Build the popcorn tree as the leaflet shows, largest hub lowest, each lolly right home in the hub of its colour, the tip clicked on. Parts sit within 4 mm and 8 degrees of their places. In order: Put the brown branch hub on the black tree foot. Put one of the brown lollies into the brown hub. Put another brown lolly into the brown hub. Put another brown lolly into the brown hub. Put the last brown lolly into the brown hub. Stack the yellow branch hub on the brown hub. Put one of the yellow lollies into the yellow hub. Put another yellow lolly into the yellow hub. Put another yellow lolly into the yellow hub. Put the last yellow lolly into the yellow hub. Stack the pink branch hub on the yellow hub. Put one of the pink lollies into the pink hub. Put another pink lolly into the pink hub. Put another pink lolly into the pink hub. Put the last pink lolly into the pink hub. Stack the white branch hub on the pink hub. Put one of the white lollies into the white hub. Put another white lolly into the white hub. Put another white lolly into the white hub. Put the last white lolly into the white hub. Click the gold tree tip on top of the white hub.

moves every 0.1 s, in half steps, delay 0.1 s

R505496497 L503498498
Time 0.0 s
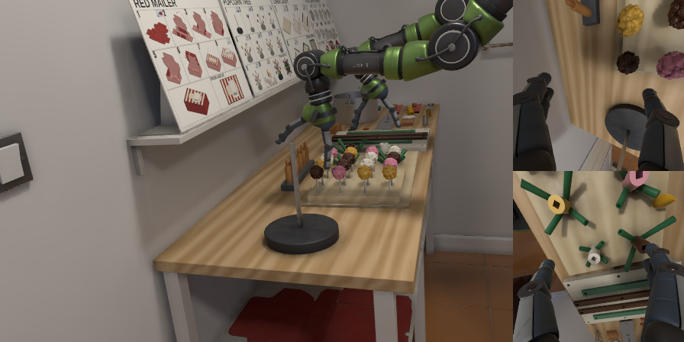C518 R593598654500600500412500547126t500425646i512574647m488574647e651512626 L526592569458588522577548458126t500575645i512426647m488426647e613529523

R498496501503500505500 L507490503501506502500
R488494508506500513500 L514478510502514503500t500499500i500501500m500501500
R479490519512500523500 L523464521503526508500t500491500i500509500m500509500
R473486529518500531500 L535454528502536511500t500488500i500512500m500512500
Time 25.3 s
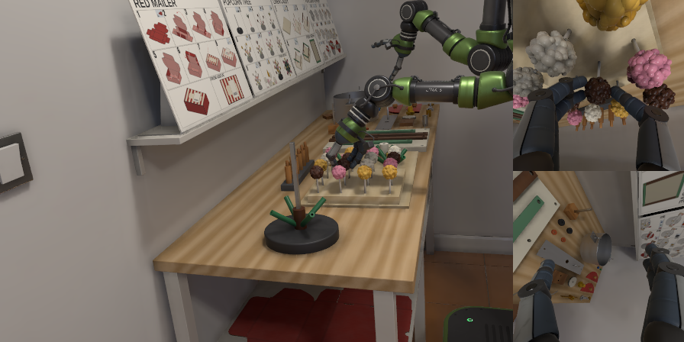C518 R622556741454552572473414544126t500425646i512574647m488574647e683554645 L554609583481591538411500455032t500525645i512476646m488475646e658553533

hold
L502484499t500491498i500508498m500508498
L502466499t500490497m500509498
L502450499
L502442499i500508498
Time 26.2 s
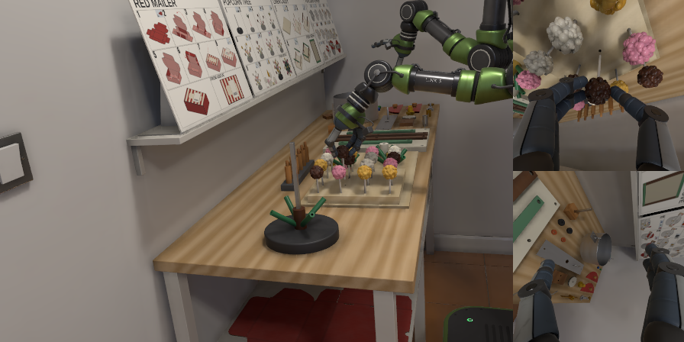C518 R622556741454552572473414544126t500425646i512574647m488574647e683554645 L554598584481591538411500455031t500524644i512476646m488476646e658553533

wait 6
L501500497
hold
hold
hold
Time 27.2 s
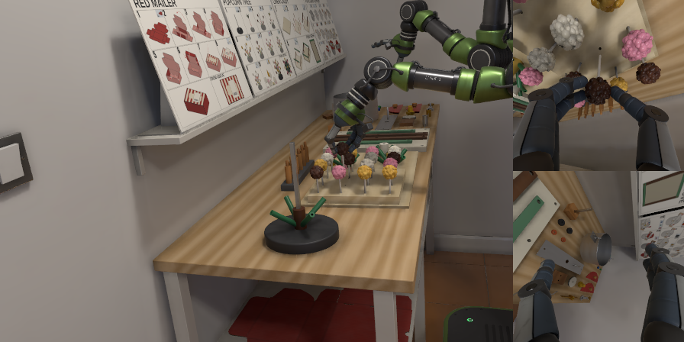C518 R622556741454552572473414544126t500425646i512574647m488574647e683554645 L554597583481591538411500455031t500524644i512476646m488476646e657553533

L486484497494498499500
L471466495489498498500
L448442493480496494500
L431424492473494491500
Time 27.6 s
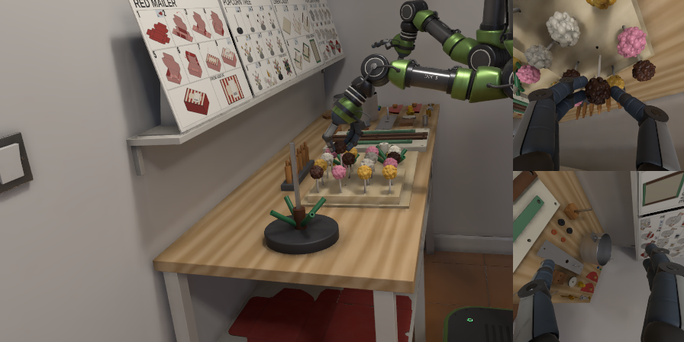C518 R622556741454552572473414544126t500425646i512574647m488574647e683554645 L552594583482592535411499454031t500524644i512476646m488476646e656554534

L416412488465494489500
L408410483461492487500
L405428471458492487500
L406454458455490486500
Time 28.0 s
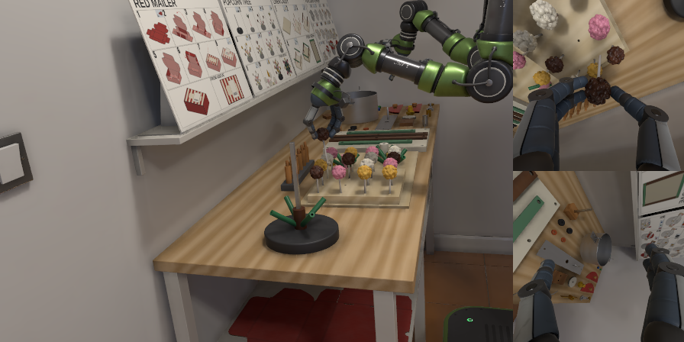C518 R622556741454552572473414544126t500425646i512574647m488574647e683554645 L539582581486597517412496452031t500524644i512476646m488476646e639554542

L411486443453490485500
L416512436453490485500
L417534430453490485500
L417548427453490485500
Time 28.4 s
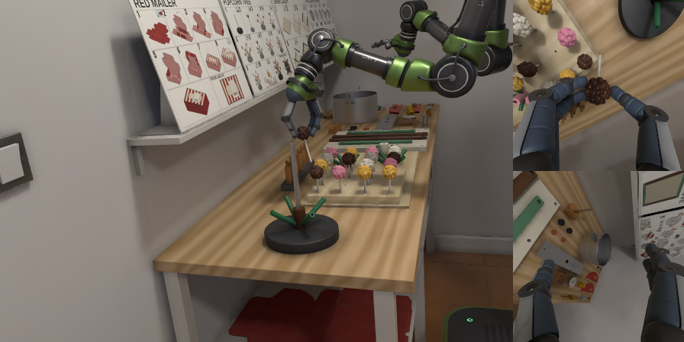C518 R622556741454552572473414544126t500425646i512574647m488574647e683554645 L525580572494600493415491449031t500524644i512477646m488476646e621550550

L419558426454492487500
L421564429454492487500
L430560436459494488500
L439552442466494491500
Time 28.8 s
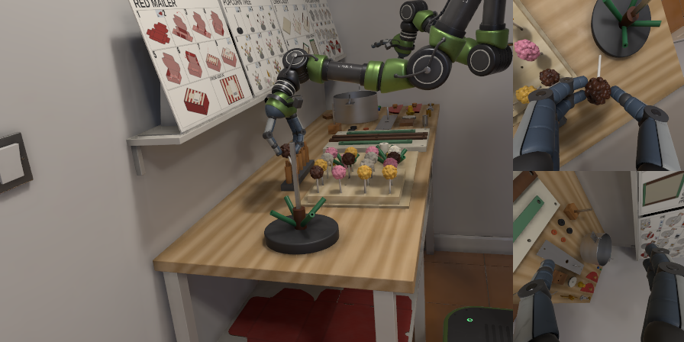C518 R622556741454552572473414544126t500425646i512574647m488574647e684554645 L513589561503595469416485448031t500524644i512477646m488476646e608544554

L450540449478496495500
L461530454487498499500
L476520466
L489512476
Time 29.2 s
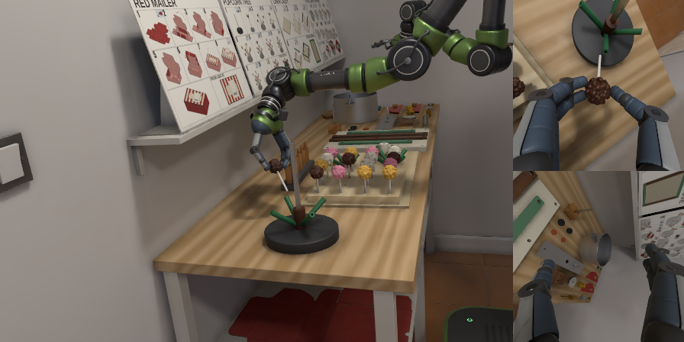C518 R622556741454552572473414544126t500425646i512574647m488574647e684554645 L504595553507590457417481448031t500524644i512477646m488476646e597537556

hold
L501502494
hold
hold
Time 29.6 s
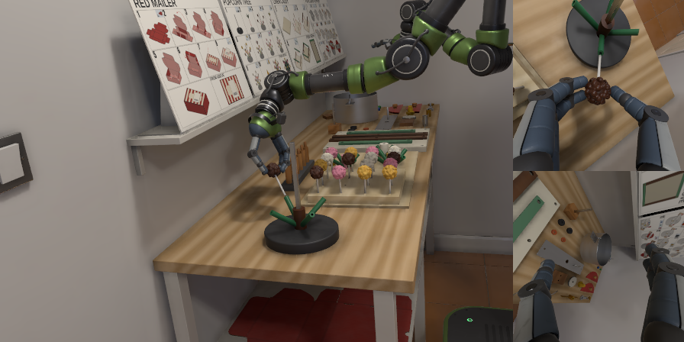C518 R622556741454552572473414544126t500425646i512574647m488574647e684554645 L504597551506590457417481448031t500524644i512477646m488476646e595536556

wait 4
L502496496
L505494492
hold
L505498492
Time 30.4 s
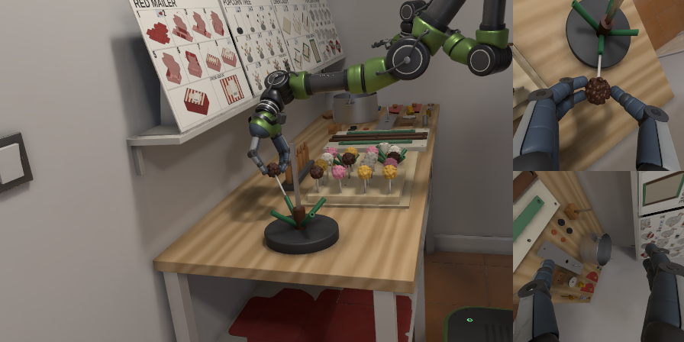C518 R622556741454552572473414544126t500425646i512574647m488574647e684554645 L504596551506590457417481448031t500524644i512477646m488476646e596537556

L505502492
L503504493
L503506493
L504506495
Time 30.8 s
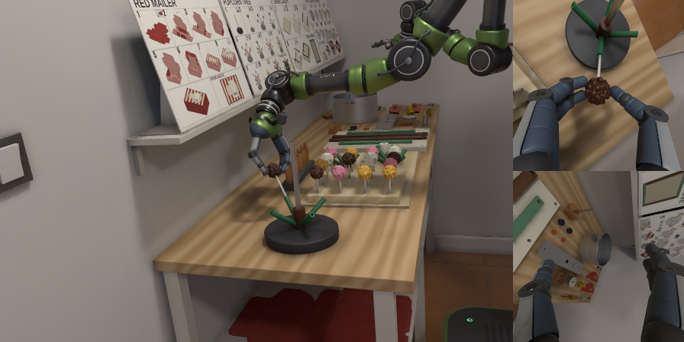C518 R622556741454552572473414544126t500425646i512574647m488574647e684554645 L504597550506590457417481448031t500524644i512477646m488476646e596537555

L504504495
L504504495
L504502495
hold
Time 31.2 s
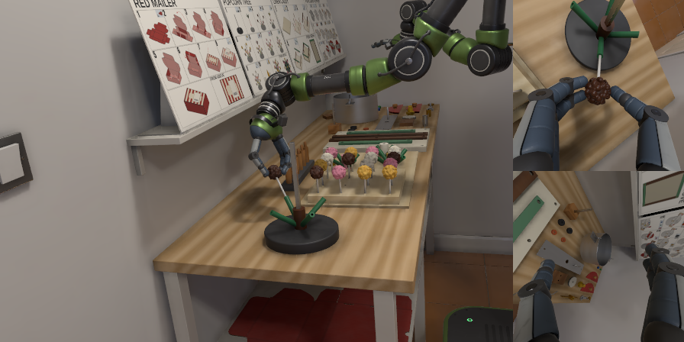C518 R622556741454552572473414544126t500425646i512574647m488574647e684554645 L504598549506590457417481448031t500524644i512477646m488476646e596537555

hold
hold
L506504491
L508510483
L511516476
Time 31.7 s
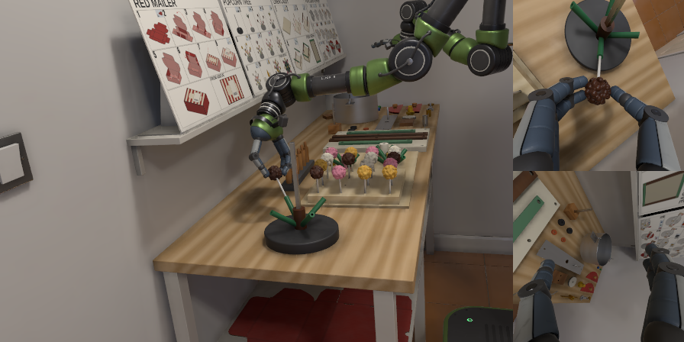C518 R622556741454552572473414544126t500425646i512574647m488574647e684554645 L505598549506590457417481448031t500524644i512477646m488476646e597538555

L511518474
L511516476
L510514479
hold
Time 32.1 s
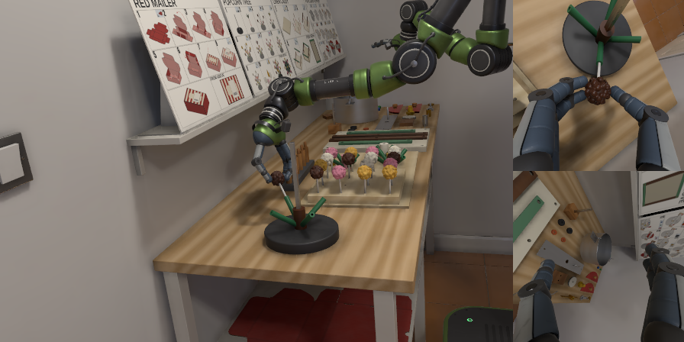C518 R622556741454552572473414544126t500425646i512574647m488574647e684554645 L506601545506590457417481448031t500524644i512477646m488476646e598539553

Lt500491498i500509498m500510497
hold
hold
L503502493
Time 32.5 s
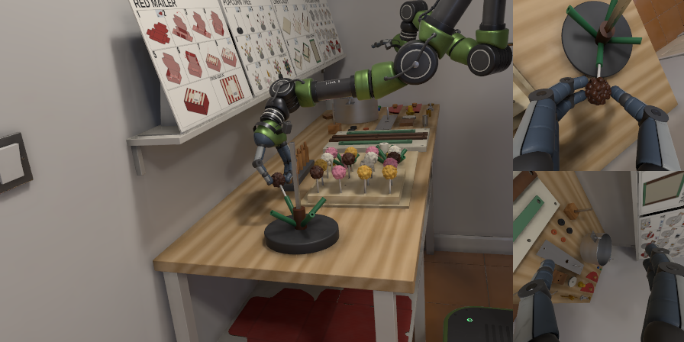C518 R622556741454552572473414544126t500425646i512574647m488574647e684554645 L506601544506590457417481448031t500525645i512477646m488477646e599539552

hold
Lt500493498i500506498m500507498
L502500496t500498500i500502500m500502500
L503500498t500501500i500499500m500499500
Lt500502500i500498500m500498500
Lt500503500i500497500m500497500
L502498499t500504500i500496500m500496500
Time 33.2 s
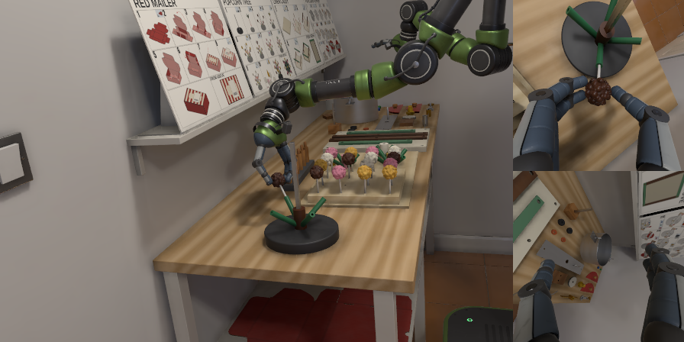C518 R622556741454552572473414544126t500425646i512574647m488574647e684554645 L506602544506590457417481448034t500527645i512476646m488475646e599540552

Lt500506500i500493500m500494500
Lt500504500
hold
hold
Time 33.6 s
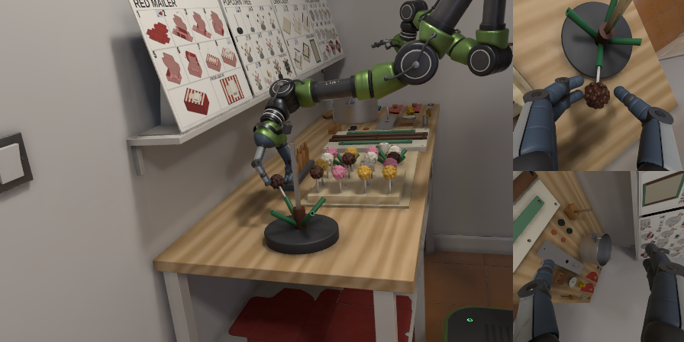C518 R622556741454552572473414544126t500425646i512574647m488574647e684554645 L506602544506590457417481448045t500532645i512470646m488469646e599539552

Lt500501501
L502494499
L506474506
L516452514501500502500t500502500i500498500m500498500
L545442533507502503500
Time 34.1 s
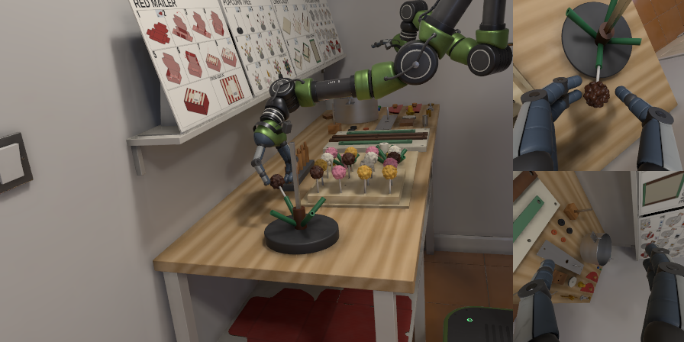C518 R622556741454552572473414544126t500425646i512574647m488574647e684554645 L506601544506590457417481448048t500533646i512468646m488468646e599540552

L579446549512504504500
L614462562516506506500
L633472569520506509500
L643482570520506509500
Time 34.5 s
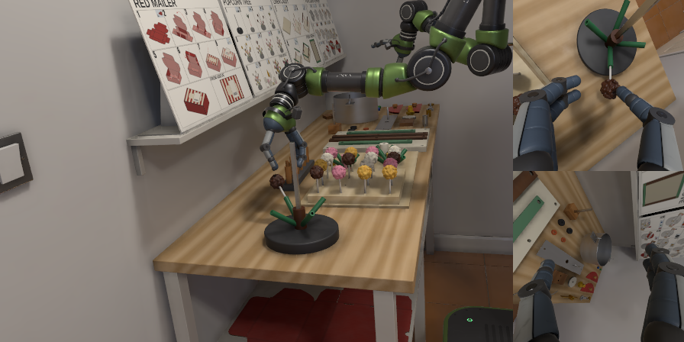C518 R622556741454552572473414544126t500425646i512574647m488574647e684554645 L515593551503592461416481449051t500535646i512467646m488467646e609545552

L646488568520506509500
L648494567520508509500
L648496564522508508500
L650500563523508509500
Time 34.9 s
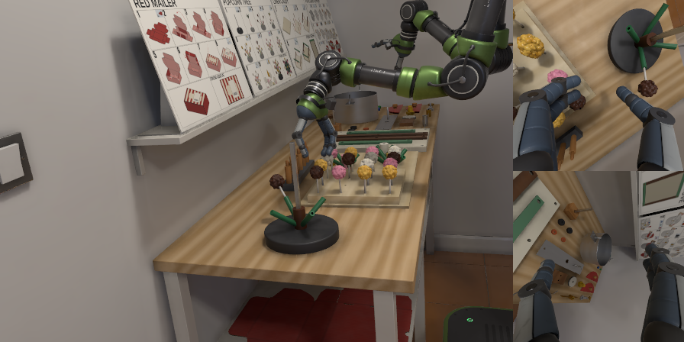C518 R622556741454552572473414544126t500425646i512574647m488574647e684554645 L536591562497596471415482450051t500535646i512467646m488467646e629552547

L652502562524506508500
L652508559525506510500
L652510559525508510500
L649516558525508510500
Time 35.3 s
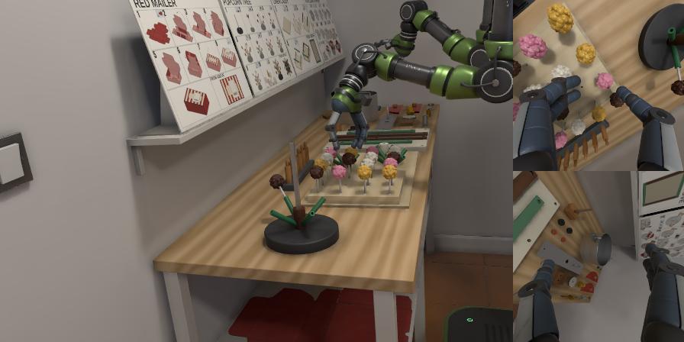C518 R622556741454552572473414544126t500425646i512574647m488574647e683554645 L559591572490598482414483451051t500535646i512467646m488467646e647554538

L647520558525510510500
L637526557528508510500
L622530552525508510500
L588538541522506508500
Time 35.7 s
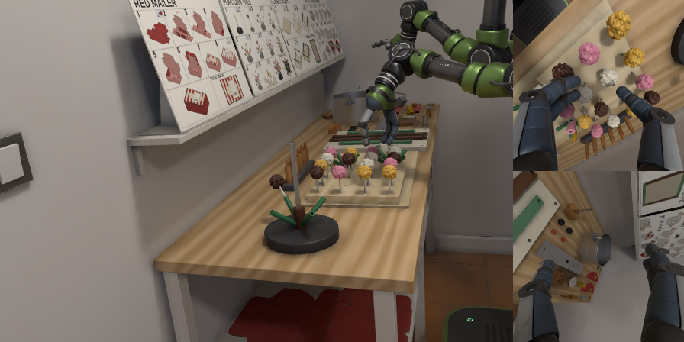C518 R622556741454552572473414544126t500425646i512574647m488574647e683554645 L581593581484599496413484453051t500535646i512467646m488467646e658553524

L557544525515504505500
L529538515
L513528506
hold
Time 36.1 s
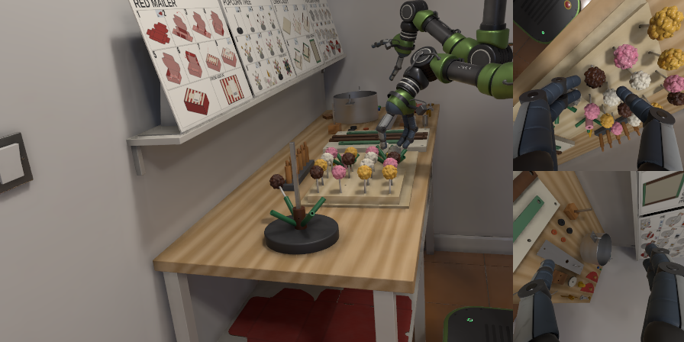C518 R622556741454552572473414544126t500425646i512574647m488574647e683554645 L592599587480598505413484454051t500535646i512467646m488467646e659551516

hold
hold
hold
hold
L499516498
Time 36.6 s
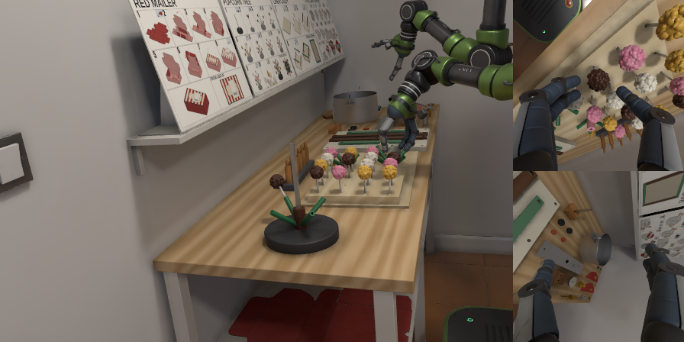C518 R622556741454552572473414544126t500425646i512574647m488574647e683554645 L592601587480598506412485454051t500535646i512467646m488467646e659551516

L496530498t500496500i500504501m500504501
L494542499t500497499i500501500m500502500
L494542499t500494499i500504500m500504500
L496532498t500499500i500501500m500501500
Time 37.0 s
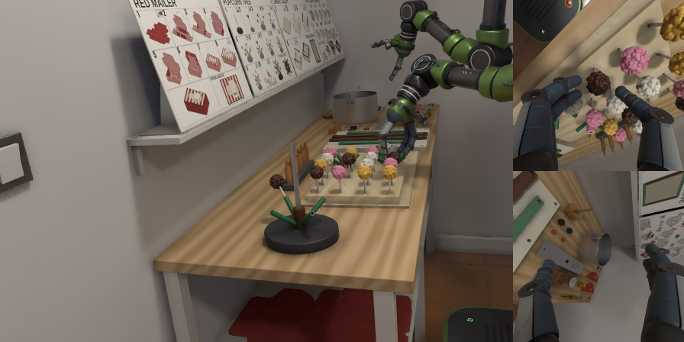C518 R622556741454552572473414544126t500425646i512574647m488574647e683554645 L591604587480598506412485454047t500533645i512468647m488469647e659551516

Lt500496500i500504500m500503500
Lt500499500i500501500m500501500
Lt500497500i500504500m500504500
Lt500496500i500505500m500510500
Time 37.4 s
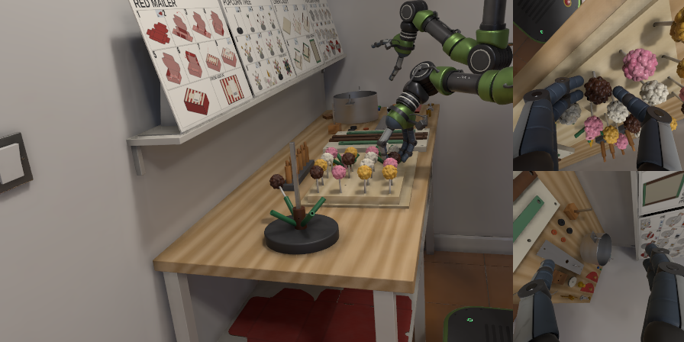C518 R622556741454552572473414544126t500425646i512574647m488574647e683554645 L591609587480598506412485454041t500529645i512471646m488471646e659551516

Lm500505500
Lt500496500i500505500m500505500
Lt500501500i500505500m500499500
Lt500499500i500501500m500502500
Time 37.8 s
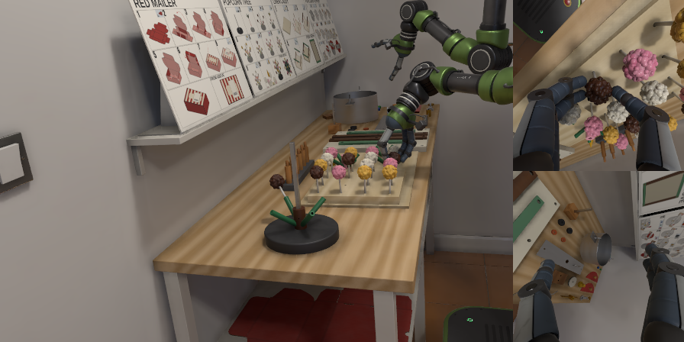C518 R622556741454552572473414544126t500425646i512574647m488574647e683554645 L591609587480598506412485454035t500527645i512475647m488475647e659551516

Lt500495499i500502499m500505499
Lt500493499i500503499
hold
Lt500494499i500504499m500506499
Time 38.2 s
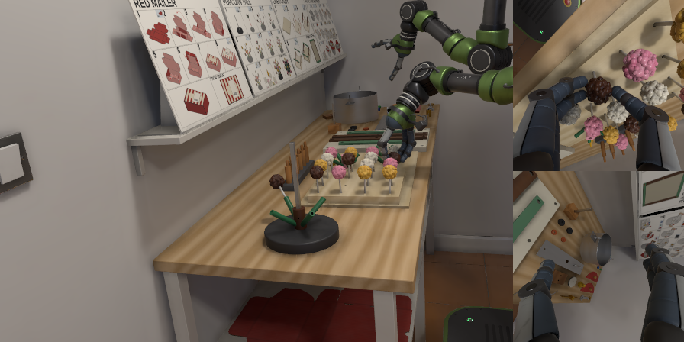C518 R622556741454552572473414544126t500425646i512574647m488574647e683554645 L591609587480598506412485454033t500526645i512476647m488476647e659551516

Li500505499
Lt500494498
Lm500506498
Lt500493498
hold
L502496499t500492498i500506498m500507498
L502484499t500491498i500507498m500508498
L502468499t500490497m500509498
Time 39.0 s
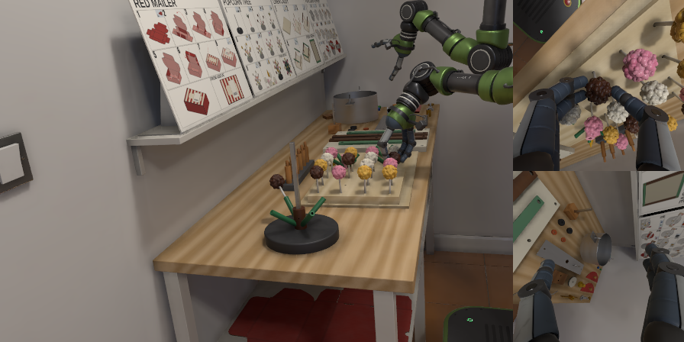C518 R622556741454552572473414544126t500425646i512574647m488574647e683554645 L591609587480598506412485454032t500526645i512477646m488477647e659551516

L502452499i500507498
L502442499
L502444499
L502452499
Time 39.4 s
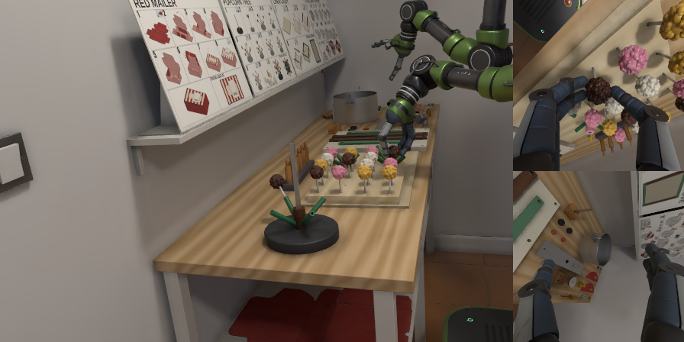C518 R622556741454552572473414544126t500425646i512574647m488574647e683554645 L591603587480598506412485454031t500525645i512477646m488477647e659551516

L503468498
hold
hold
hold
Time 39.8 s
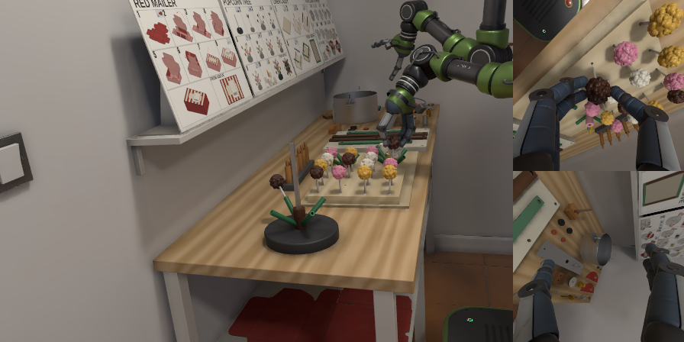C518 R622556741454552572473414544126t500425646i512574647m488574647e683554645 L591597587480598506412485454031t500525645i512477646m488477647e659551516

hold
L489480490499500506500
L474460481498498511500
L454432470496494519500
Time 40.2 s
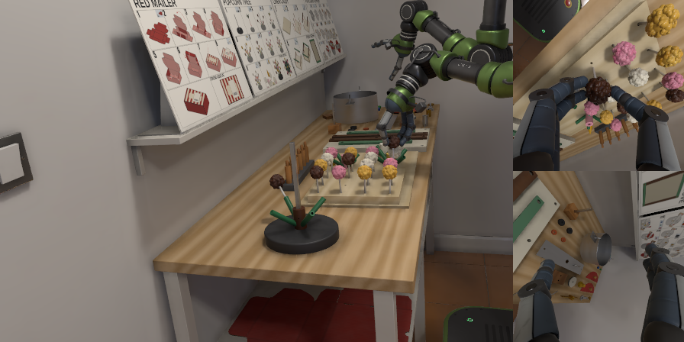C518 R622556741454552572473414544126t500425646i512574647m488574647e683554645 L590596587479598506413484454031t500525645i512477646m488477647e659551516

L441414460493490526500
L430402447491488534500
L424402435490486540500t500490497i500509498m500510497
L426418419488484544500
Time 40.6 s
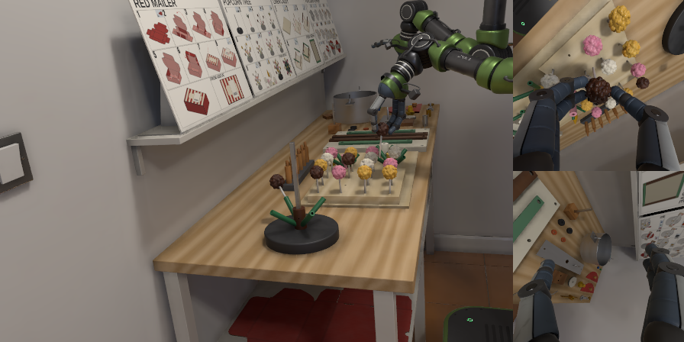C518 R622556741454552572473414544126t500425646i512574647m488574647e683554645 L581583581466594502418471451031t500525645i512477646m488477647e660551517

L431442404487484546500
L438476393487482549500
L445502385486482552500
L451532379484482553500
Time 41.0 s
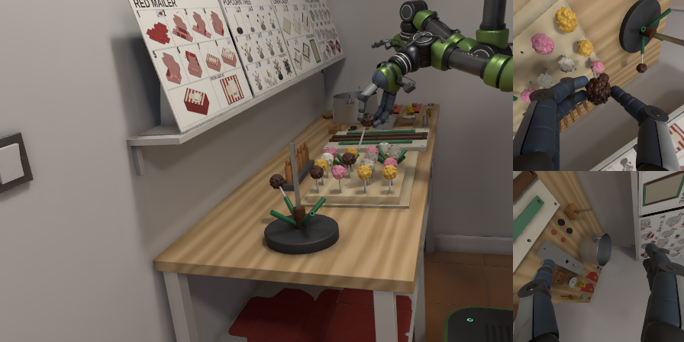C518 R622556741454552572473414544126t500425646i512574647m488574647e683554645 L569574566445583492432450447031t500525645i512477646m488477647e665550515

L454554377484482553500
L457574378486484552500
L457584382487484549500
L461586395487486546500
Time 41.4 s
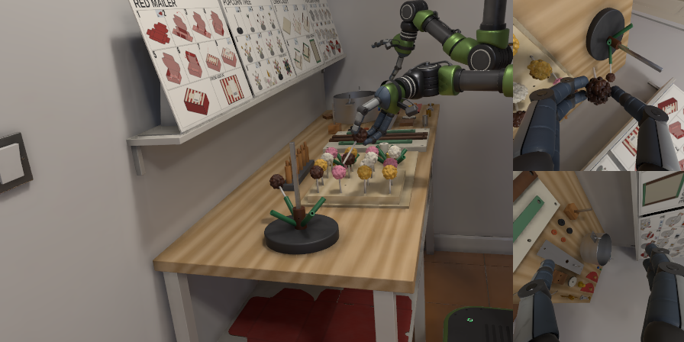C518 R622556741454552572473414544126t500425646i512574647m488574647e683554645 L561581548426565480453430446031t500525645i512477646m488477647e675547513

L462580412489488538500
L462570434491492527500
L462556453495496515500
L471538469
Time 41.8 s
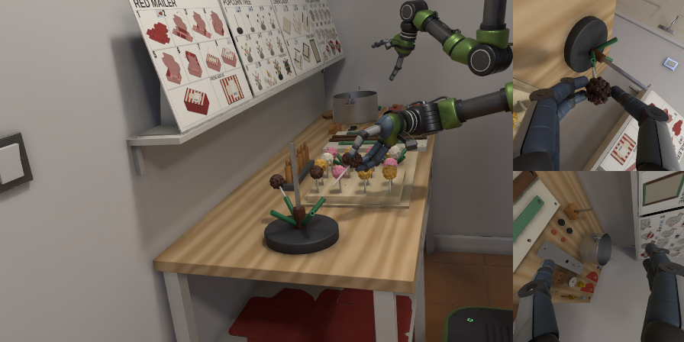C518 R622556741454552572473414544126t500425646i512574647m488574647e683554645 L554593534417548472471420448031t500525645i512477646m488477647e677548521

L481524481
hold
hold
hold
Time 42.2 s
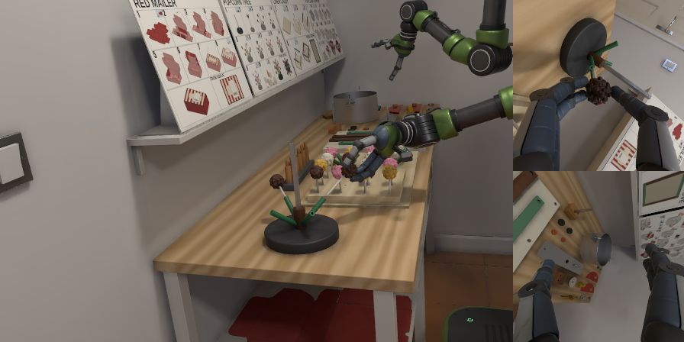C518 R622556741454552572473414544126t500425646i512574647m488574647e683554645 L551596532416546472473419448031t500525645i512477646m488477647e675549526

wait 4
L498500504500498500500
L494502509497496499500
L491502508
L493504504497496499500
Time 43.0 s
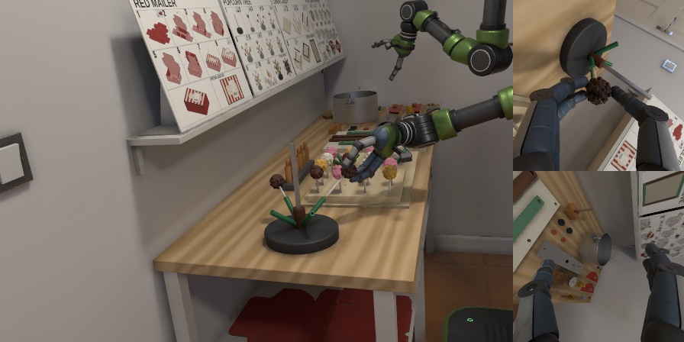C518 R622556741454552572473414544126t500425646i512574647m488574647e683554645 L551597532416547471473419448031t500525645i512477646m488477647e674550526

L494504499
L496504498
L495502496
L495502496
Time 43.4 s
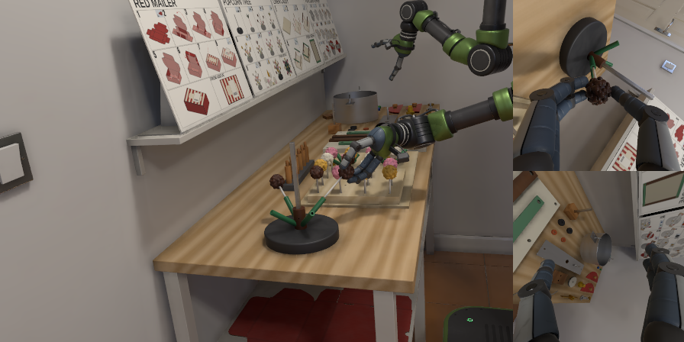C518 R622556741454552572473414544126t500425646i512574647m488574647e683554645 L549597533417546469474418448031t500525645i512477646m488477647e672550527

L495502496
L496504498
hold
hold
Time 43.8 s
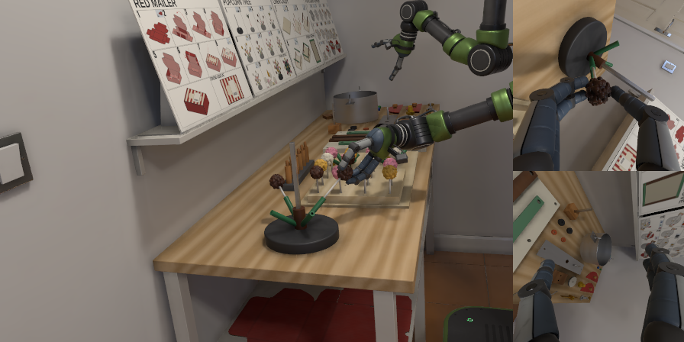C518 R622556741454552572473414544126t500425646i512574647m488574647e683554645 L548598532417546469474418448031t500525645i512477646m488477647e671550527

hold
hold
L494506494
L487512491
L480518487500502500500
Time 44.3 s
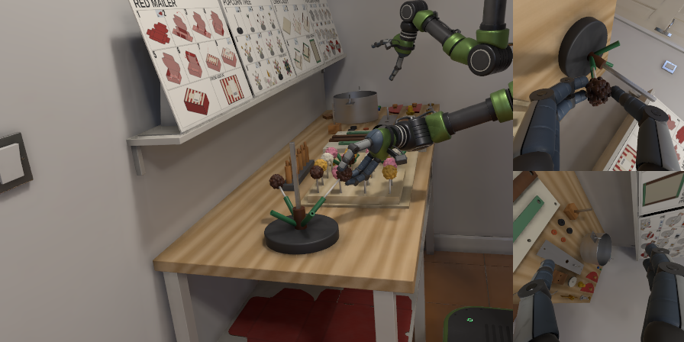C518 R622556741454552572473414544126t500425646i512574647m488574647e683554645 L548599532417546469474418448031t500525645i512477646m488477647e671551527

L479518485
L480518487
L484514489
L490510492
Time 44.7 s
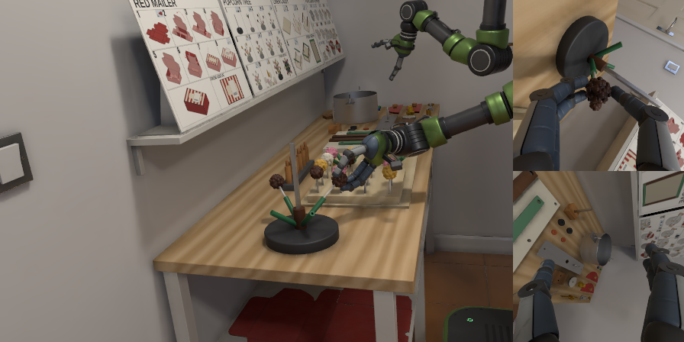C518 R622556741454552572473414544126t500425646i512574647m488574647e683554645 L544602530417546469473418449031t500525645i512477646m488477647e668551530

hold
hold
hold
hold
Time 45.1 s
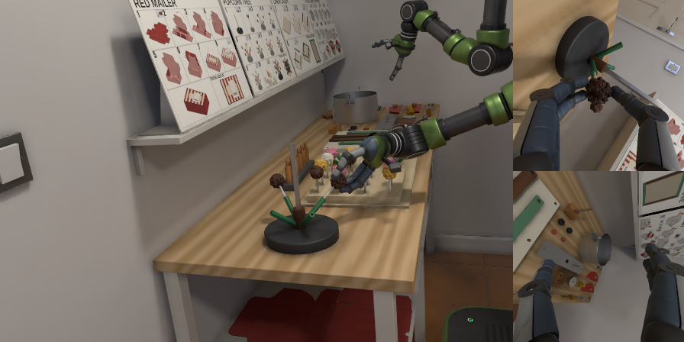C518 R622556741454552572473414544126t500425646i512574647m488574647e683554645 L544602530417546469473418449030t500525644i512478646m488477646e667552531

L499500498t500492498i500506498m500507498
L502500499t500497500i500502500m500502500
Lt500501500i500499500m500499500
Lt500502500i500498500m500498500
Lt500503500i500497500m500497500
Lt500504500i500496500m500496500
Lt500507500i500493500m500493500
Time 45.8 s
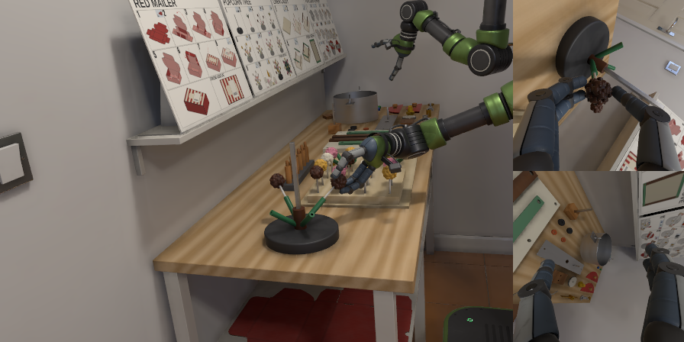C518 R622556741454552572473414544126t500425646i512574647m488574647e683554645 L544602530417547469473418449036t500528645i512475647m488474647e668552531

L502498499t500504500
hold
hold
L514484515t500501501
